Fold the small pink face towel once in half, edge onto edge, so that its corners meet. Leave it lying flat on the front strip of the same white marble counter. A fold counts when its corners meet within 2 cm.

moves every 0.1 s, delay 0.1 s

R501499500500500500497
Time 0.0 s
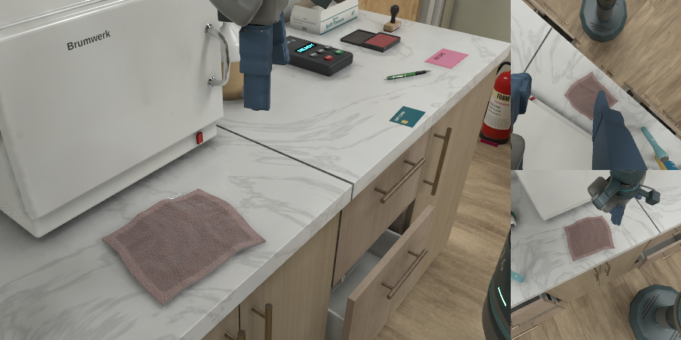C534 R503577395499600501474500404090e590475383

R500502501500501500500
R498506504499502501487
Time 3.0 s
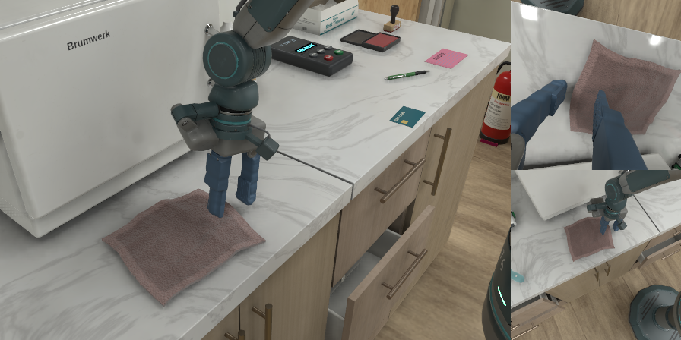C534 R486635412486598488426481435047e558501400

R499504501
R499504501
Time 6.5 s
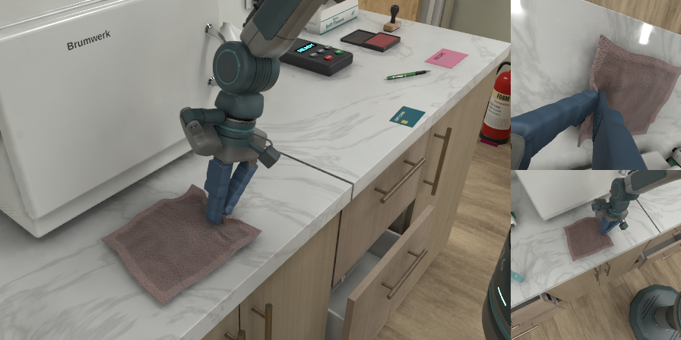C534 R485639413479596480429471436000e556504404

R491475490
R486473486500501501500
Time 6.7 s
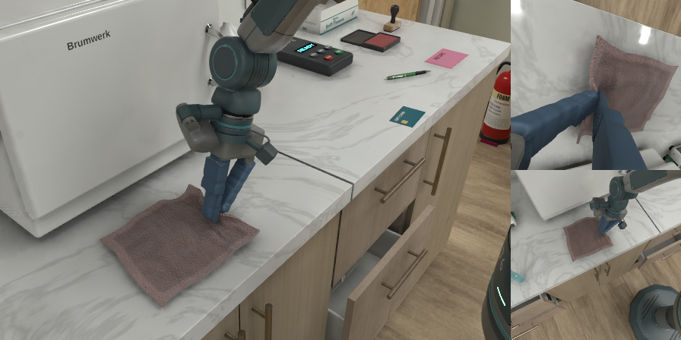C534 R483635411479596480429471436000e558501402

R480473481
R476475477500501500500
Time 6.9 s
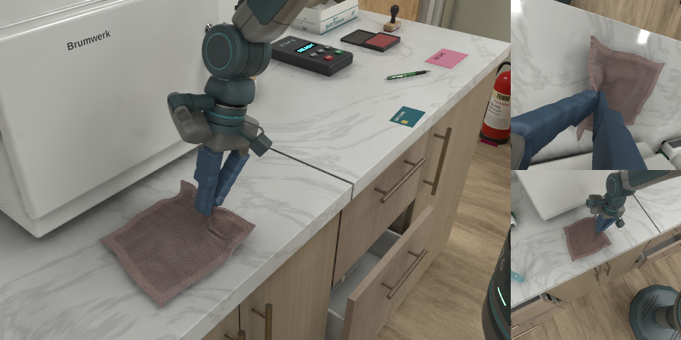C534 R480629408478596480429470436000e559500399

R472482474499502500500
R470491472499502501500
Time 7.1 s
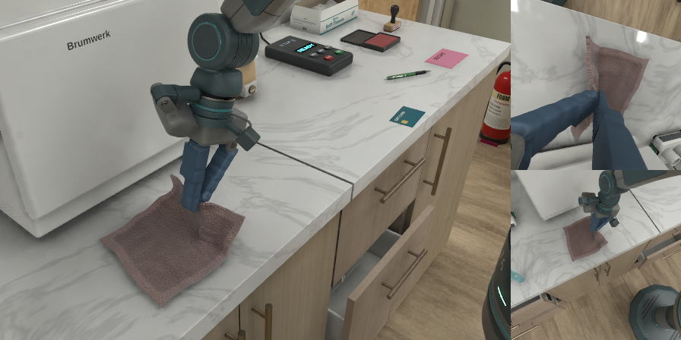C534 R474624403478596481428471437000e557500396

R470501471499502501500
R471509473
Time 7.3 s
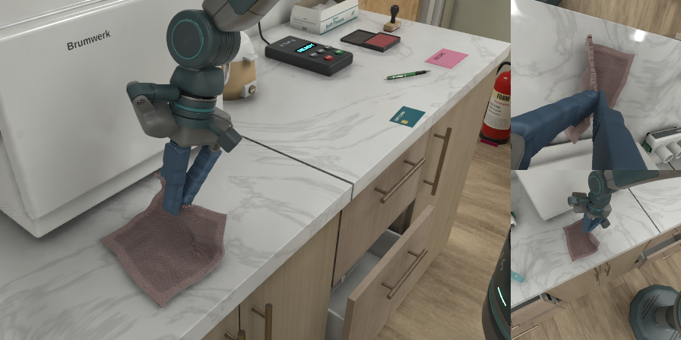C534 R467623397477595480427470438000e554503393

R476517477500501501500
R481521482500501501500
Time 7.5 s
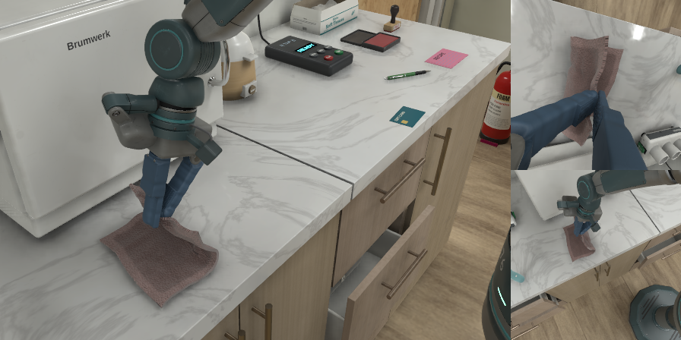C534 R461626391477595480427470439000e550508390

R487520488
R492517492
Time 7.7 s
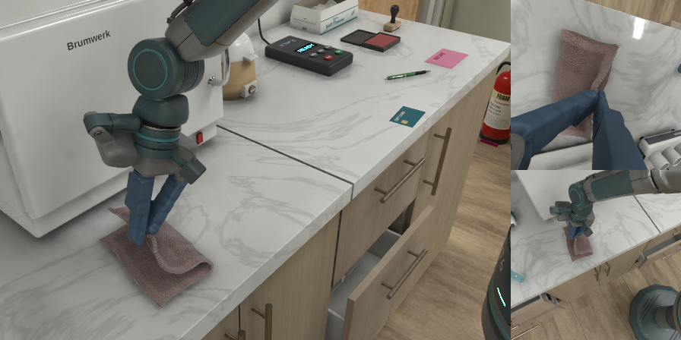C534 R458630388477595481426470439000e548510390

R496512496
R499507498
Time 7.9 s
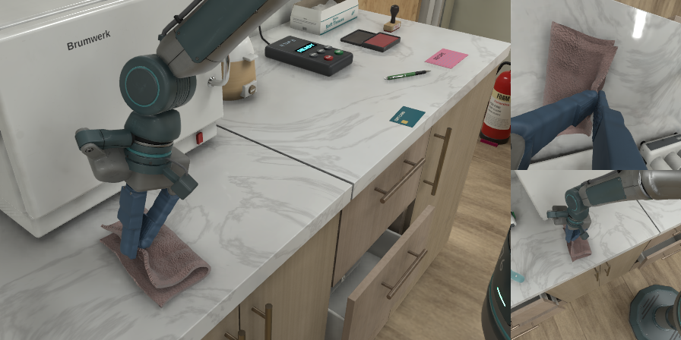C534 R456634387477595481426470439000e546513389

hold
R501500500
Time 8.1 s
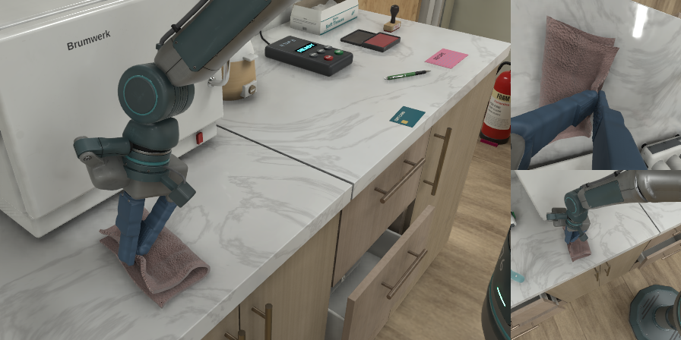C534 R455636386476595481427469439000e545515389

hold
hold
hold
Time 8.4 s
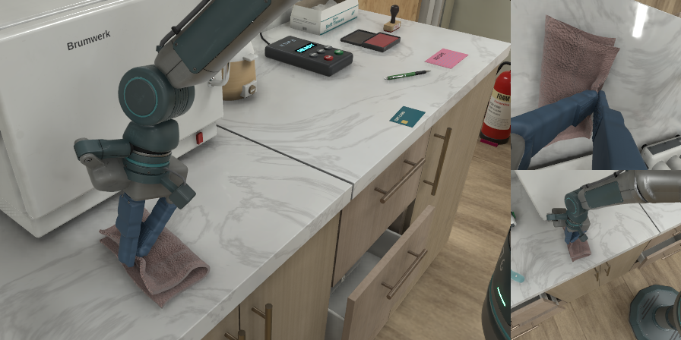C534 R455636386476595481427469439000e545515389

hold
R502499501
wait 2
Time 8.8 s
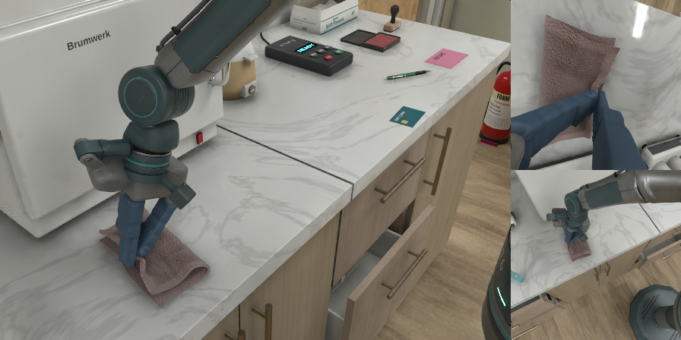C534 R455636386476595481427469439000e545515389

hold
R502498500500500500516
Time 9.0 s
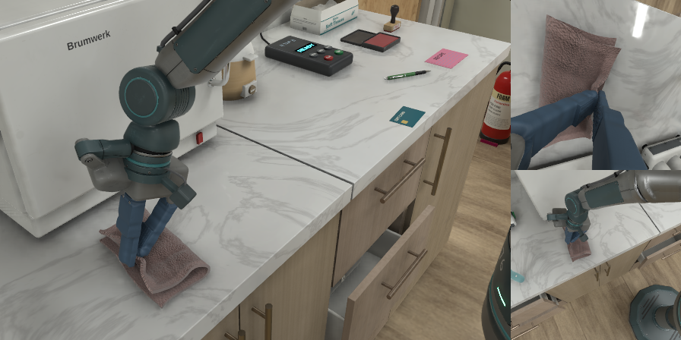C534 R455636386476595481427469439000e545515389

hold
hold
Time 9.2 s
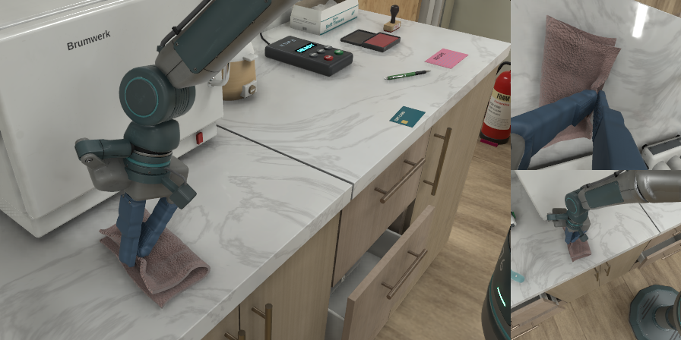C534 R456636386476595480427469439006e545515389

R501499501
hold
hold
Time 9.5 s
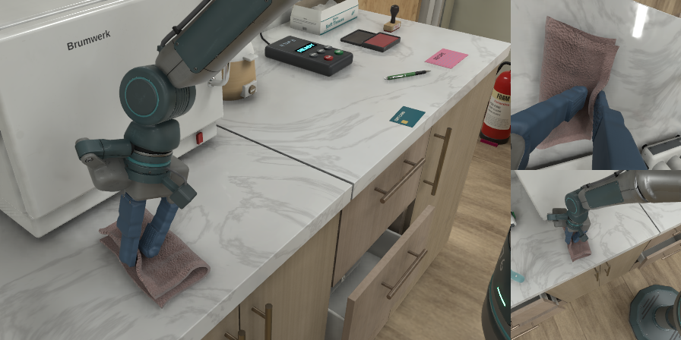C534 R456636386476595481427469439016e545515389

R501497500
R501493500
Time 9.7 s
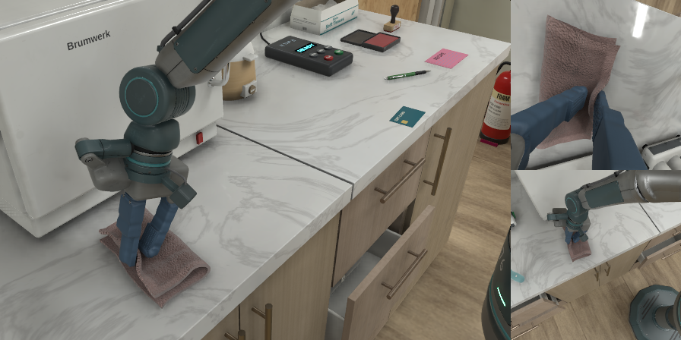C534 R456636386476595481427469439016e545515389

R502487500500500500504
R503480499
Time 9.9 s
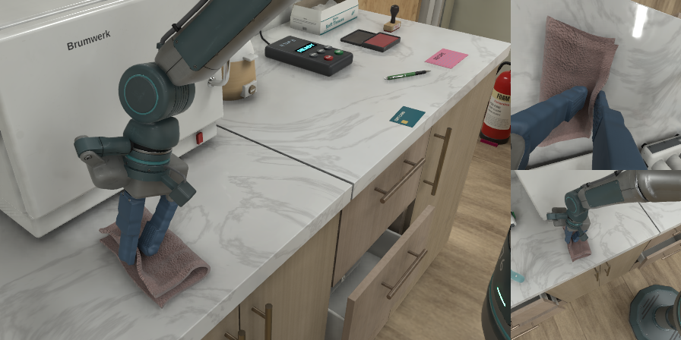C534 R456634386476595481427469439016e546514389

R504472498500500500540
R505464496501500499540
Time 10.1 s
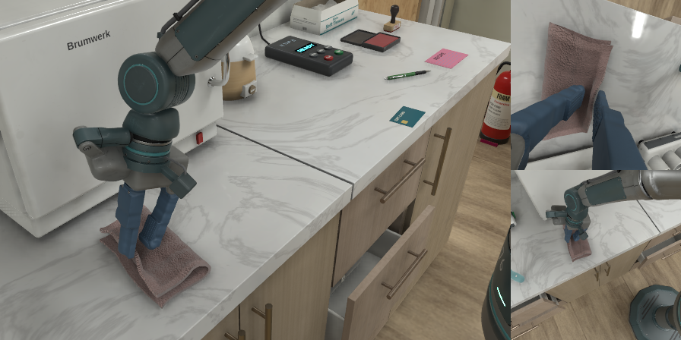C534 R456629386476595481427469440034e548510388

R509461494501500499540
R513461491502500498531
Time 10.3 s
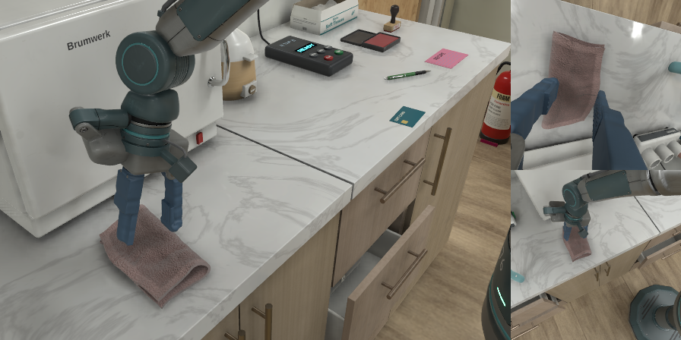C534 R457623385477595481426470439068e549508388

R516467489502500497500
R516474489502500497500
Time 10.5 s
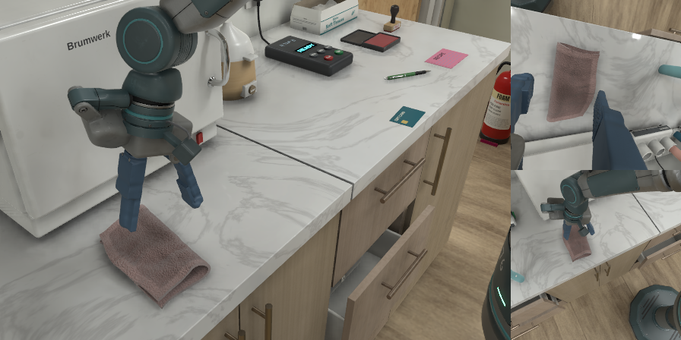C534 R461613382478596483426473439090e555501385

R514483491
R510489493501500498500
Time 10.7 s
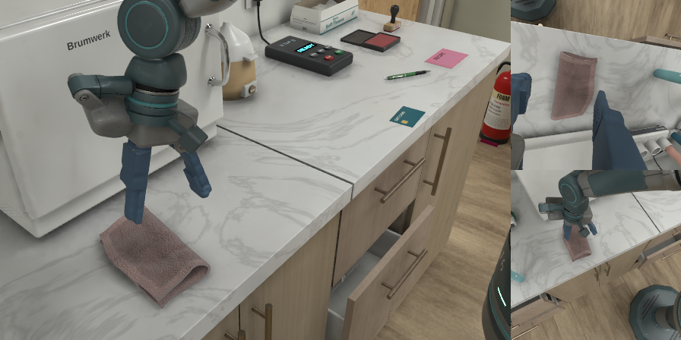C534 R463610380480597484425474439090e558498383

R506494497
hold
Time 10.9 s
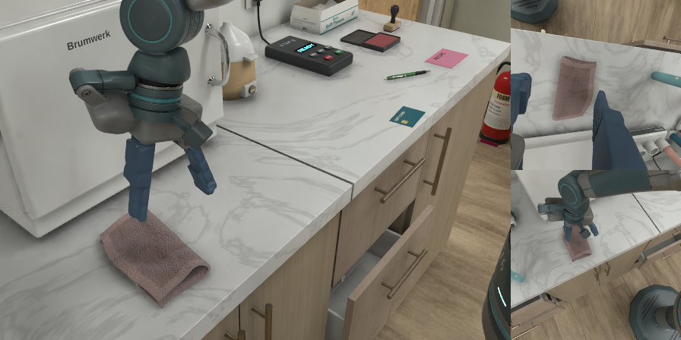C534 R465609379481597485425476439090e558497383

hold
hold
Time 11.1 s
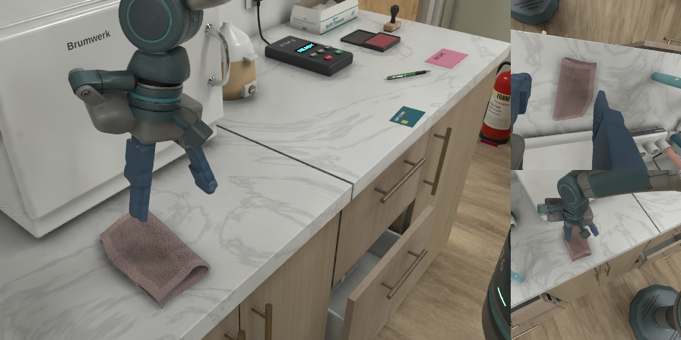C534 R464609379481597485425476439090e558497383

hold
hold
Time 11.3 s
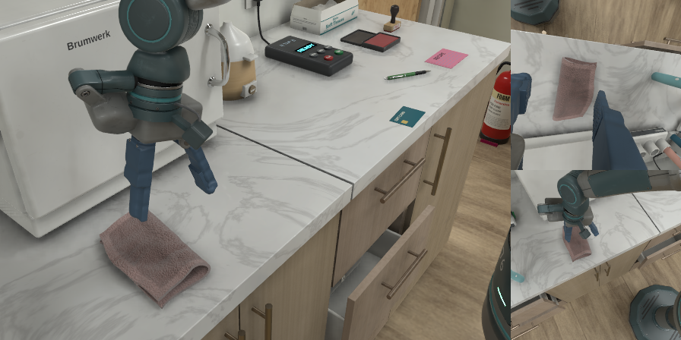C534 R465609379481597485425476439090e558497383

hold
hold
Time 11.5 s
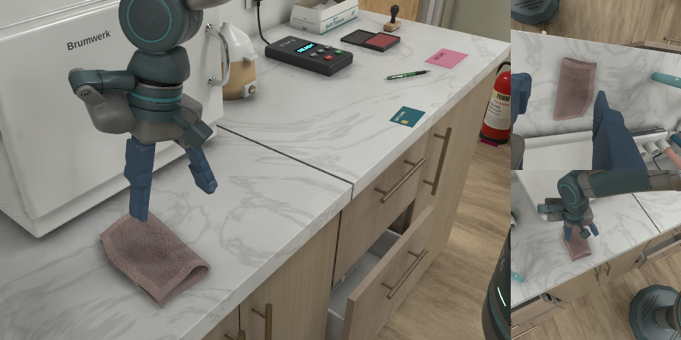C534 R465609379481597485425476439090e558497383

hold
hold
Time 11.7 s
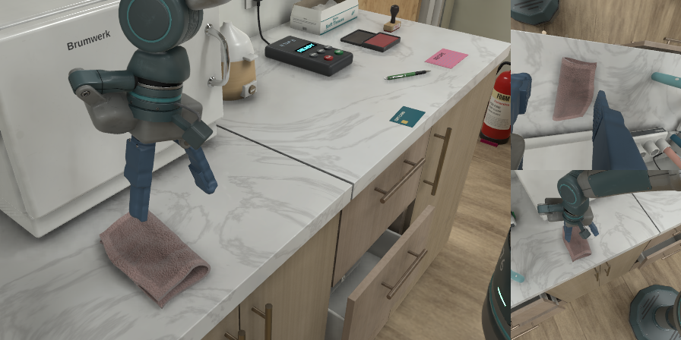C534 R465609379481597485425476439090e558497383

hold
hold
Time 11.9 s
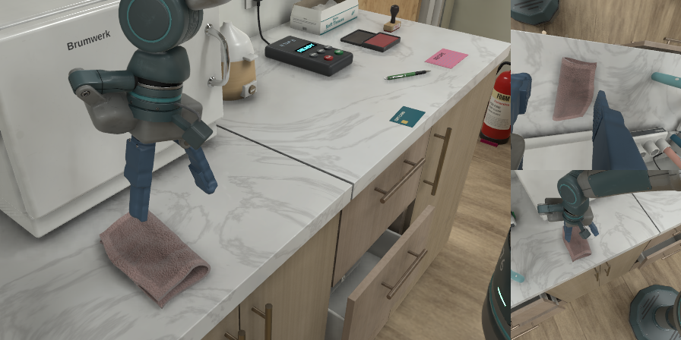C534 R465609379481597485425476439090e558497383

done
